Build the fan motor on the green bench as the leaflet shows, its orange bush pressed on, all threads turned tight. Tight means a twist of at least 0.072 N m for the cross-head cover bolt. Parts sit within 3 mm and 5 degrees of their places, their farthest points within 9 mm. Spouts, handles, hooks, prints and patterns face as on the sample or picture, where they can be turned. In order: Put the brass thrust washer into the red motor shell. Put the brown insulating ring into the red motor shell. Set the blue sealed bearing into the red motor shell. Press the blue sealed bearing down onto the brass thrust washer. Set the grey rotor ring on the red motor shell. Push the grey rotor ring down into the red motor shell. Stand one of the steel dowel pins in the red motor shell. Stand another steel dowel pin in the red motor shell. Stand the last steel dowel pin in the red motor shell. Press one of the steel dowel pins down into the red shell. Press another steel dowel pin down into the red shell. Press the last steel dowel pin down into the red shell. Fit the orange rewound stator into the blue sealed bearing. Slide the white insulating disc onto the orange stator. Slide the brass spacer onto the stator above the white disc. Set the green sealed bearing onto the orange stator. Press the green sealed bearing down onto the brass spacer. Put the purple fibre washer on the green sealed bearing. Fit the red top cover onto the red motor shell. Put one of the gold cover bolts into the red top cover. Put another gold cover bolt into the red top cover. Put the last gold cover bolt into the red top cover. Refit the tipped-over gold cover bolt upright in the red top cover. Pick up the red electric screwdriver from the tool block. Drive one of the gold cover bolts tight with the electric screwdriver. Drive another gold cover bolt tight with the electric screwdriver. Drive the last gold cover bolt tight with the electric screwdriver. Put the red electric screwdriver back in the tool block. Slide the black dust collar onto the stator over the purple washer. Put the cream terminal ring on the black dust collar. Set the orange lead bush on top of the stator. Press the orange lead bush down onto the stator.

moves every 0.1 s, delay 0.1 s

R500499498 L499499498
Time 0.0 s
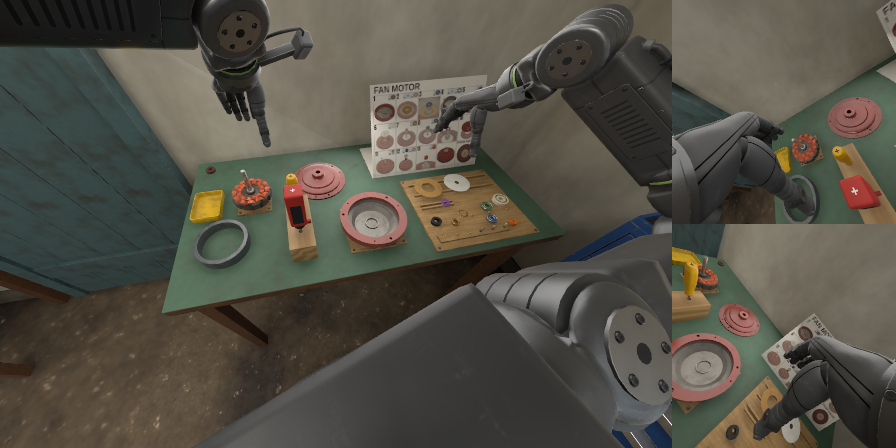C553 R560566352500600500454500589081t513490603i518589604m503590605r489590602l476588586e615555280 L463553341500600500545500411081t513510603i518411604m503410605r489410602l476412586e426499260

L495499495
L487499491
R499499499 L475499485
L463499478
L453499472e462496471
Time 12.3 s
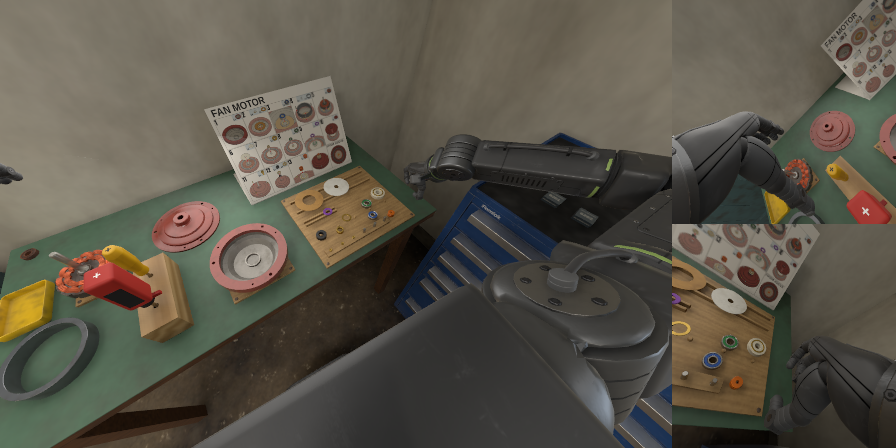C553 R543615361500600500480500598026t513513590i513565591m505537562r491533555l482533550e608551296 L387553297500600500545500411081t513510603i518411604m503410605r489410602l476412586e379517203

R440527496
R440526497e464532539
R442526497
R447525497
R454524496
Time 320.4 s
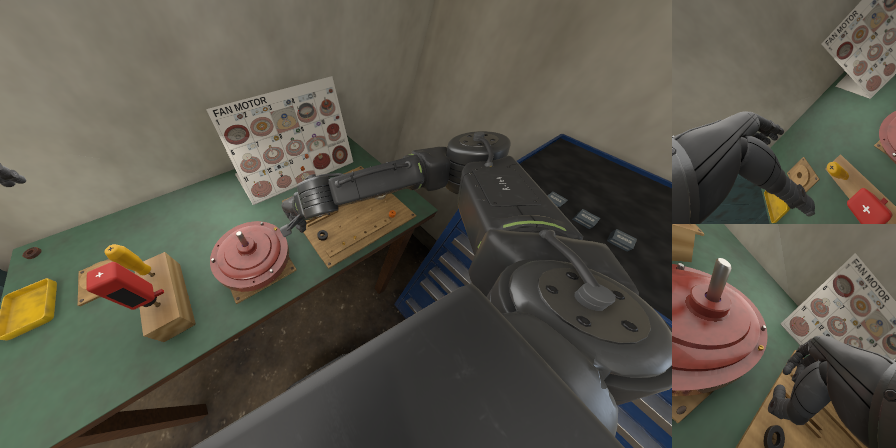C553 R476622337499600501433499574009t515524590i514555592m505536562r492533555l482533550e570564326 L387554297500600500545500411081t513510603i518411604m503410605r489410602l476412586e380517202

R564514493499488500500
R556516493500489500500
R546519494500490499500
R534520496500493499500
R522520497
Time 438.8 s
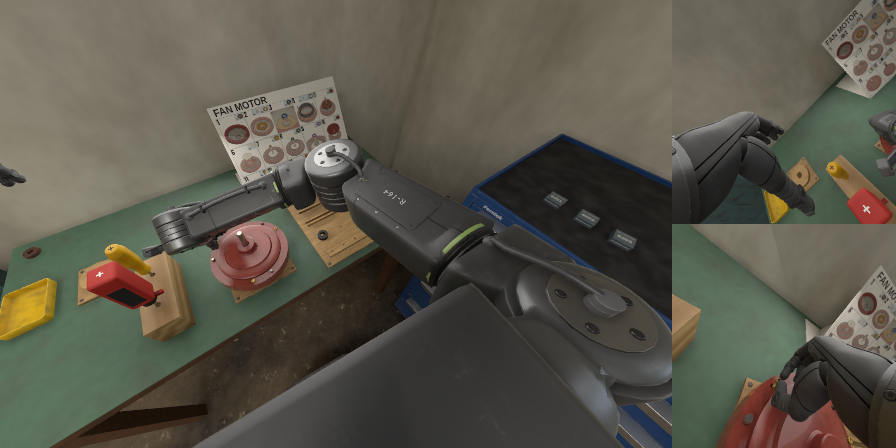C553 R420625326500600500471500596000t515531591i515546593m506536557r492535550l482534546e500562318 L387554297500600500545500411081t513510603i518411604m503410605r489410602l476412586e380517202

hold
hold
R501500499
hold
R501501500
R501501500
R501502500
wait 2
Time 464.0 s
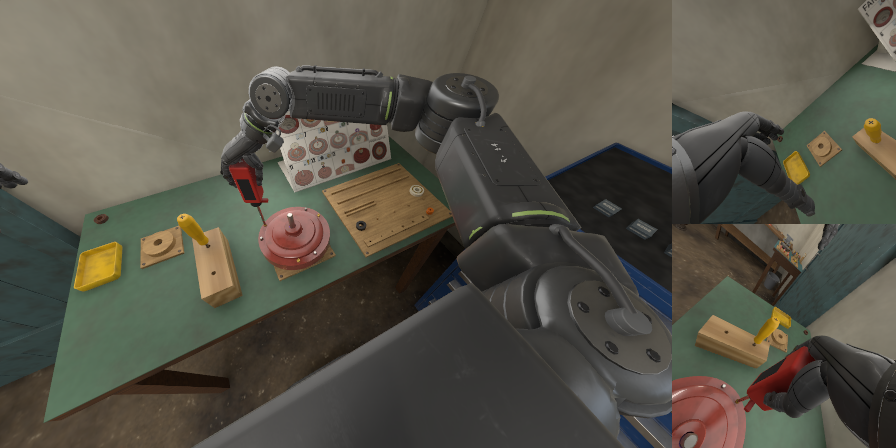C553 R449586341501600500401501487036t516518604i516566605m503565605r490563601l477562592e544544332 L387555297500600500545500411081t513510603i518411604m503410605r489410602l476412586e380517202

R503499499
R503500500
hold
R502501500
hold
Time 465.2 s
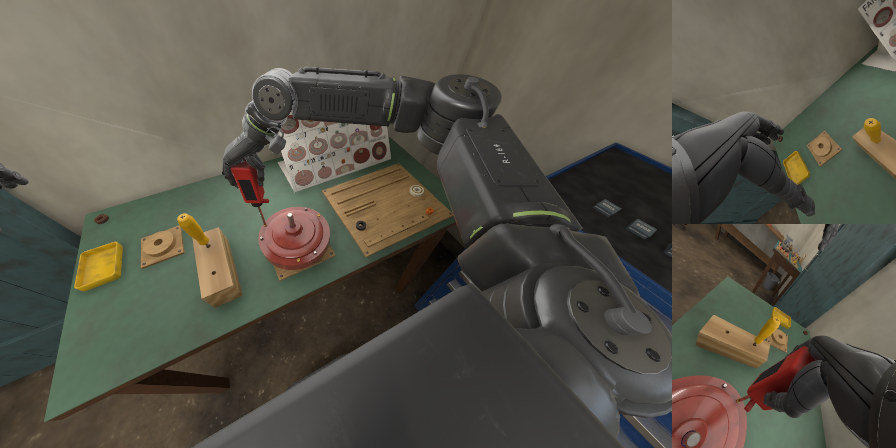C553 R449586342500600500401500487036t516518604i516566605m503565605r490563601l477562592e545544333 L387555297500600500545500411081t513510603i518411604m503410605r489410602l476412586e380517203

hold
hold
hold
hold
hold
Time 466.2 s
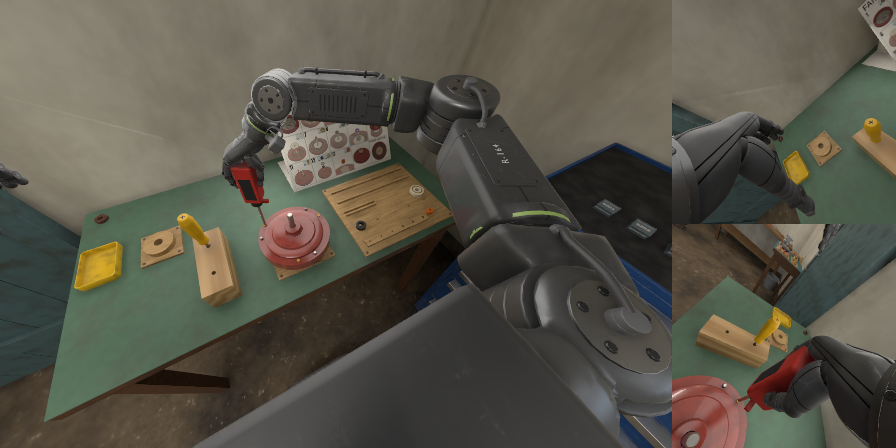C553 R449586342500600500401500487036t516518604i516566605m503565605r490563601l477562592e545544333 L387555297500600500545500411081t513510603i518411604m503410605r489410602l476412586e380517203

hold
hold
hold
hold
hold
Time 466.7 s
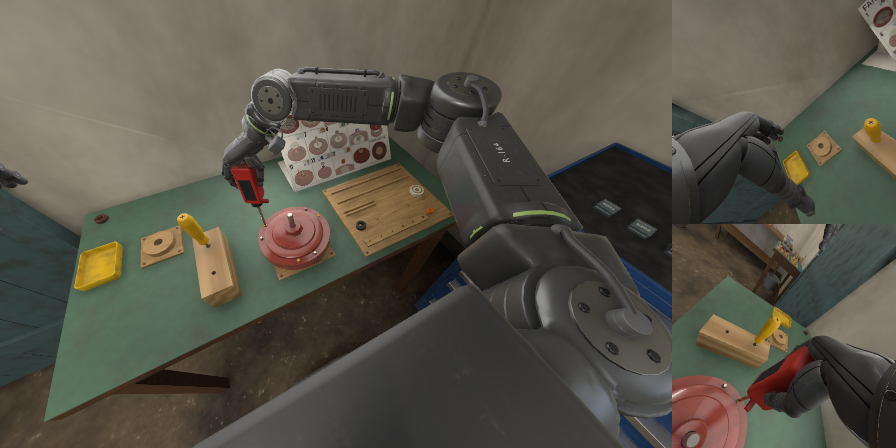C553 R449586342500600500401500487036t516518604i516566605m503565605r490563601l477562592e545544333 L387555297500600500545500411081t513510603i518411604m503410605r489410602l476412586e380517203

hold
hold
hold
hold
R501504500
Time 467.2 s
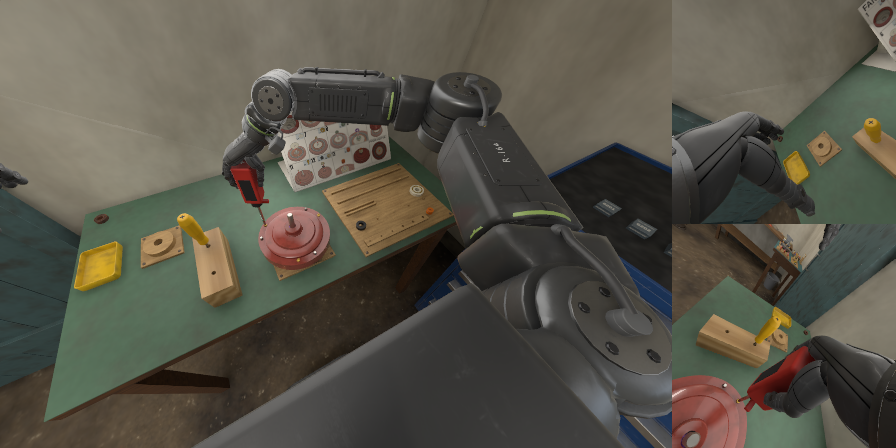C553 R449587342500600500401500487036t516518604i516566605m503565605r490563601l477562592e545544333 L387555297500600500545500411081t513510603i518411604m503410605r489410602l476412586e380517203

hold
hold
hold
hold
hold
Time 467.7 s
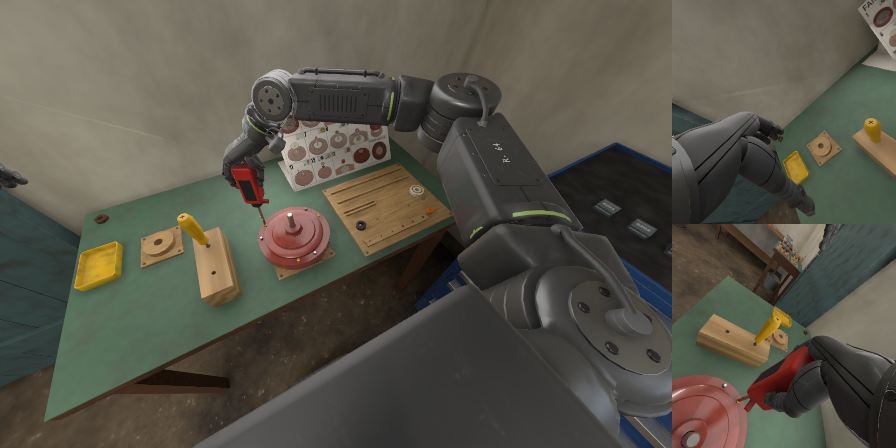C553 R449587342500600500401500487036t516518604i516566605m503565605r490563601l477562592e545544333 L387555297500600500545500411081t513510603i518411604m503410605r489410602l476412586e380517203

hold
hold
R501503499
hold
hold
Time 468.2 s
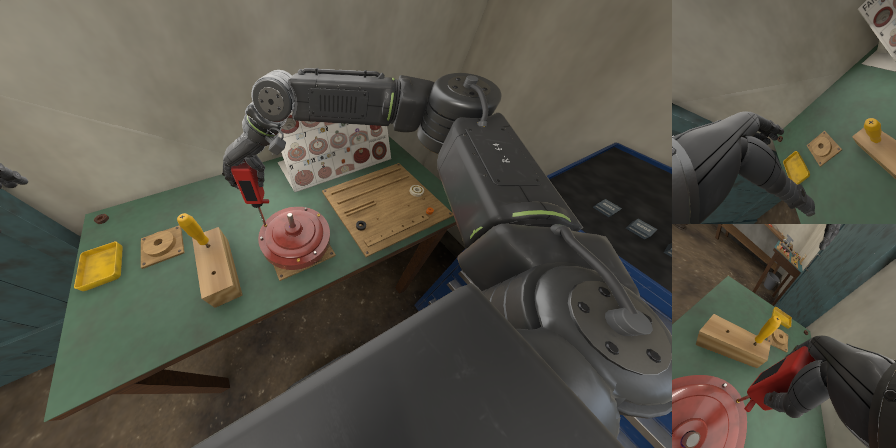C553 R449587342500600500401500487036t515518604i516566605m503565605r490564601l477562592e545544333 L387555297500600500545500411081t513510603i518411604m503410605r489410602l476412586e380517203

hold
hold
hold
hold
R501504501
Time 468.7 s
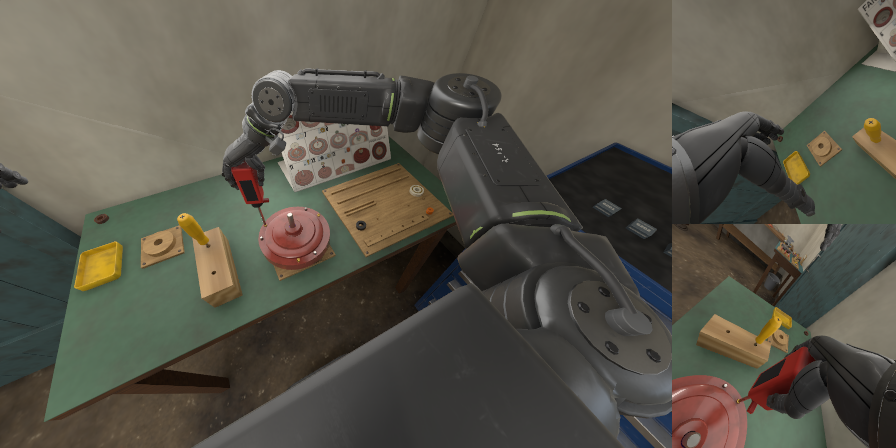C553 R449587341500600500401500486036t510518604i517566605m503566605r489567602l477562592e545544333 L387555297500600500545500411081t513510603i518411604m503410605r489410602l476412586e380517203

hold
hold
hold
hold
hold
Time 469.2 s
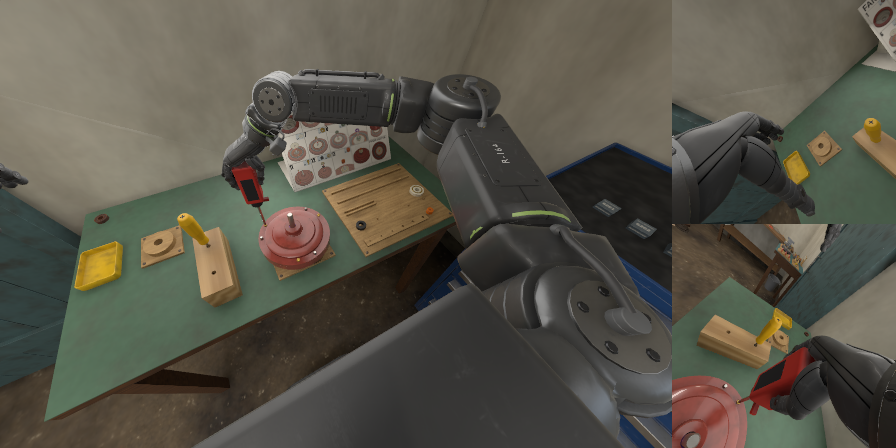C553 R449587342499600500401499485036t507518604i518565605m504567605r490568602l477562592e545544333 L387555297500600500545500411081t513510603i518411604m503410605r489410602l476412586e380517203

hold
hold
hold
R501502502501495499500
R501500501501487499500
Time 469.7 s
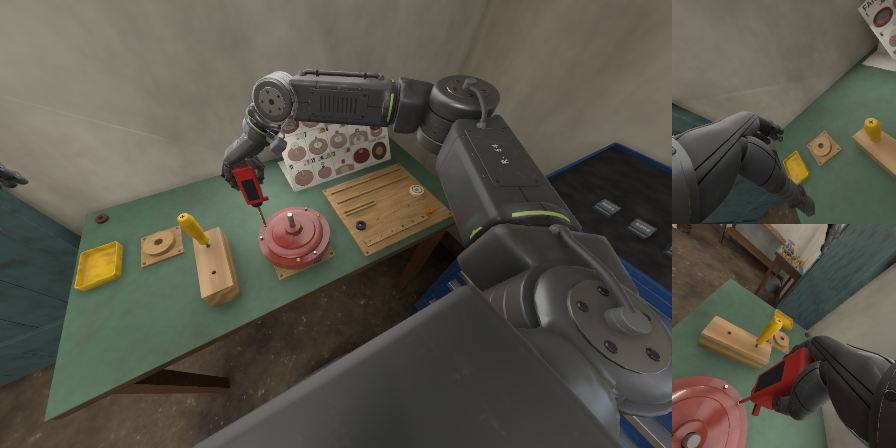C553 R449587341499600499401499484036t505518603i518565605m505568605r490569602l477562592e544545333 L387555297500600500545500411081t513510603i518411604m503410605r489410602l476412586e380517203

R501499501501481499500
R501499501500479500500
R502499500500478500500t508541481r501491499
R502499499500479500500
R501499499500483500500
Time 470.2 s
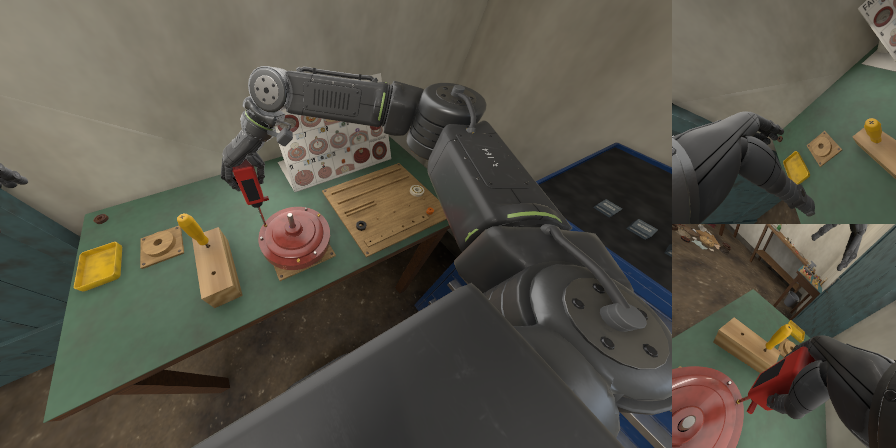C553 R449587342500600500409500458036t513517604i517566605m503566605r489565602l477562592e540548333 L387555297500600500545500411081t513510603i518411604m503410605r489410602l476412586e380517202

R501499499500487500500
R501499499e494499499
hold
hold
hold
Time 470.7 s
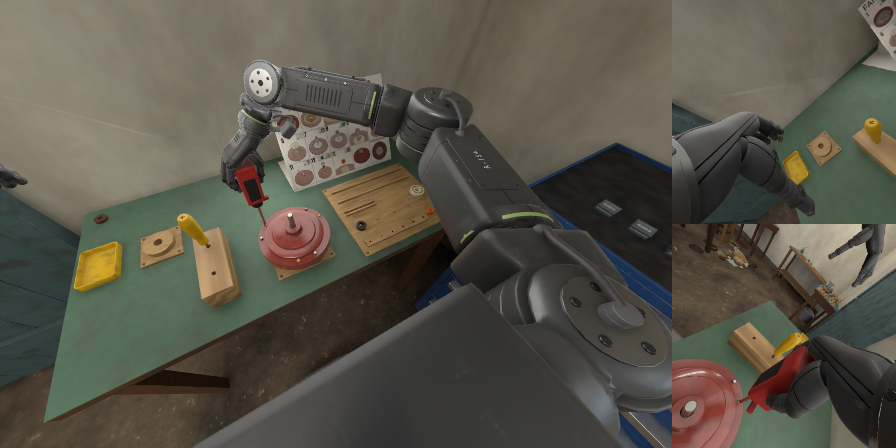C553 R449587341500600499416500446036t513517604i517566605m503566605r489565602l477562592e537548332 L387555297500600500545500411081t513510603i518411604m503410605r489410602l476412586e380517202

hold
R501490499500501501500
R503481500500504501500
R512473502500509501500
R524471504500515500500
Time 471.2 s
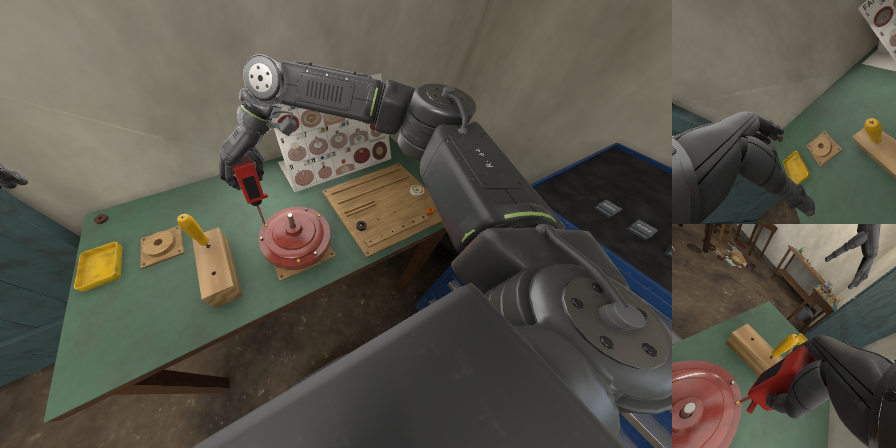C553 R450583342500600500414500449036t513518604i517566605m503566605r489565602l477562592e539546332 L387555297500600500545500411081t513510603i518411604m503410605r489410602l476412586e380517202

R538478508500520500500
R549485510500522500500e554489495
R555493512500523500500e560492491
R557496512500523500500
R554500512500523500500
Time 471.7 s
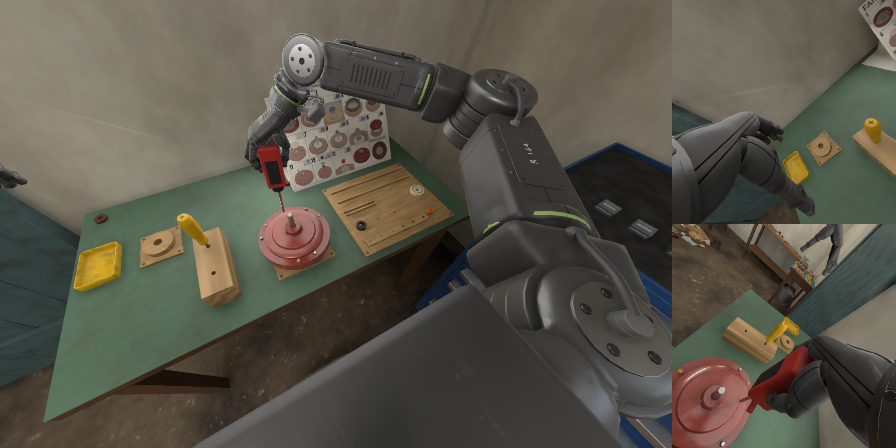C553 R469577346500600500403500477036t513518604i517566605m503566605r489565602l477562592e561542330 L387555297500600500545500411081t513510603i518411604m503410605r489410602l476412586e380517202

R550503510500521500500
R543507508500518500500
R535511507500515500500
R524513505500510499500
R514513503
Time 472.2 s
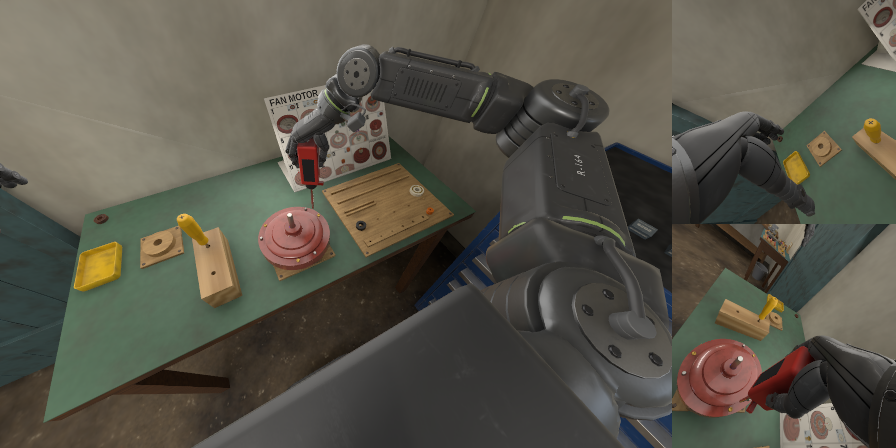C553 R485581350499600500400499502036t513518604i517566605m503566605r489565602l477562592e577544324 L387555297500600500545500411081t513510603i518411604m503410605r489410602l476412586e379517202

R507509500
R503504499500501500500
hold
hold
hold
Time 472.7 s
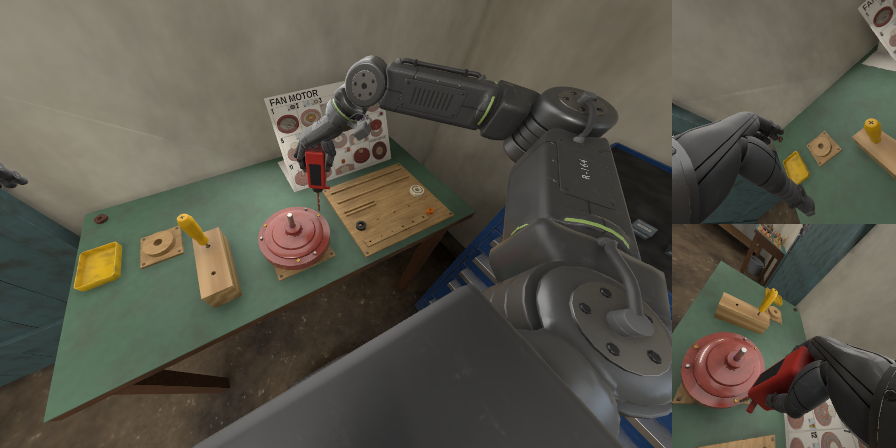C553 R487583350500600500400500505036t513518604i517566605m503566605r489565602l477562592e579545323 L387555297500600500545500411081t513510603i518411604m503410605r489410602l476412586e380517202

hold
hold
R499498498
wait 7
R500501497
R499502495
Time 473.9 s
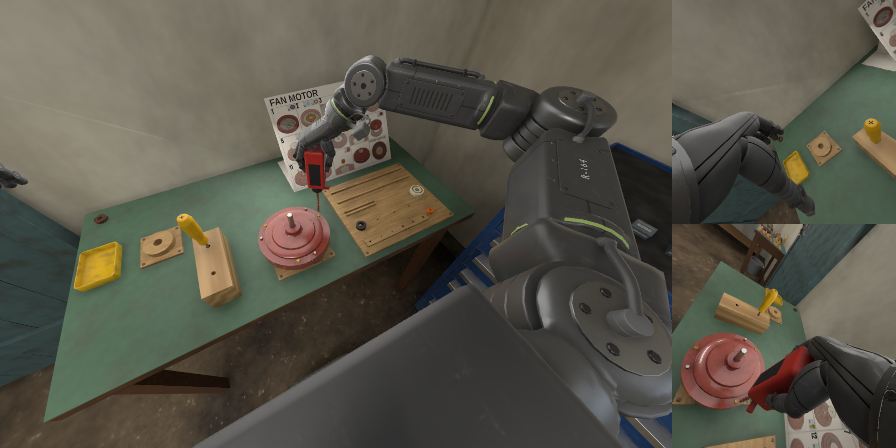C553 R487583350500600500400500505036t513518604i517566605m503566605r489565602l477562592e579545323 L387555297500600500545500411081t513510603i518411604m503410605r489410602l476412586e380517202

R499503495
R499502496
R500501498
R500501499
R500502499
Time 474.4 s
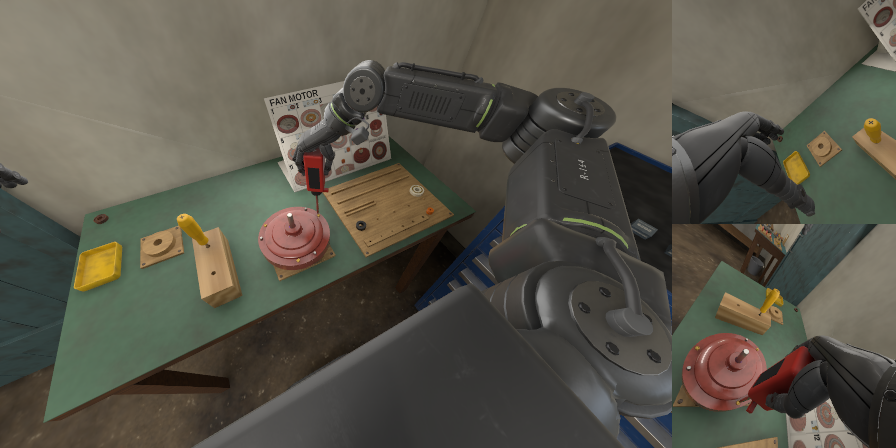C553 R486585349500600500400500505036t513518604i517566605m503566605r489565602l477562592e579546324 L387555297500600500545500411081t513510603i518411604m503410605r489410602l476412586e380517202

R501502499
R501503499
R501504499
hold
hold
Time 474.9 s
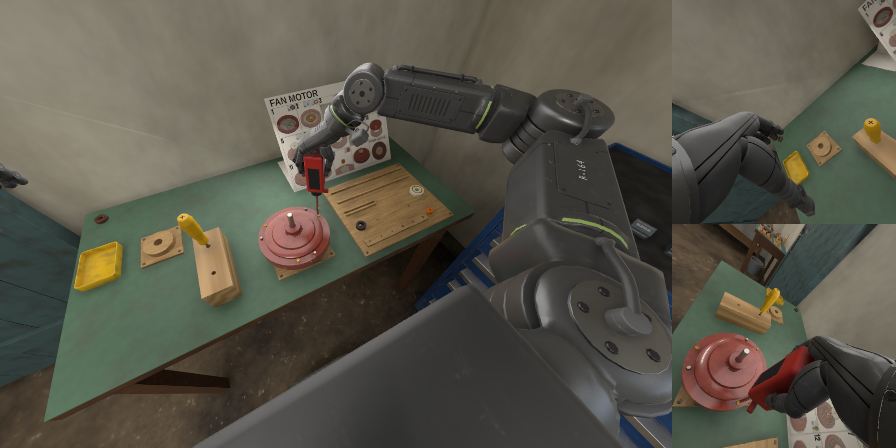C553 R486585349500600500400500505036t513518604i517566605m503566605r489565602l477562592e579546324 L387555297500600500545500411081t513510603i518411604m503410605r489410602l476412586e380517203

hold
R500503499
R499503499
R498502498
hold
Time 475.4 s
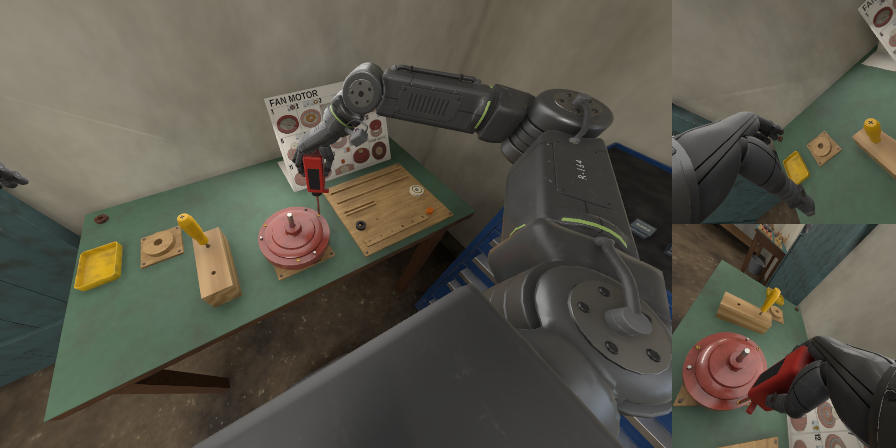C553 R486585349500600500400500505036t513517604i517566605m503565605r489565602l477562592e578546324 L387555297500600500545500411081t513510603i518411604m503410605r489410602l476412586e379517203

R500502498
R502502498
hold
R503502499
R503501500
